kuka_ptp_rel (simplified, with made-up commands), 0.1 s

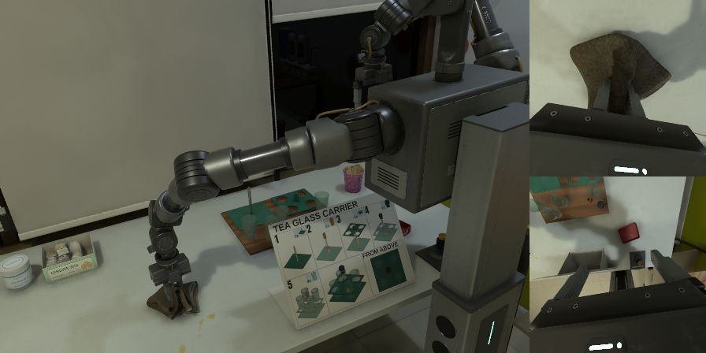R joints 151 7 -123 122 -38 40 -154, 380 -71 490, 0 0 -100, 0 -100 0, 110. L joints 73 63 -124 61 -42 14 -81, 413 659 36, -1 0 -100, 4 -100 0, 25. Torso joints 820. Base. Camera -620 858 913, 79 -41 -44, -49 -87 -7

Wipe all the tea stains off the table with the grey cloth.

R: PTP_REL {A1 -0.01, A2 -0.14, A3 0.05, A4 -0.12, A5 0.00, A6 0.06, A7 0.06}
L: PTP_REL {A1 -0.66, A2 2.13, A3 0.59, A4 5.92, A5 0.65, A6 -4.03, A7 1.86}
L: GRIP(15.4)
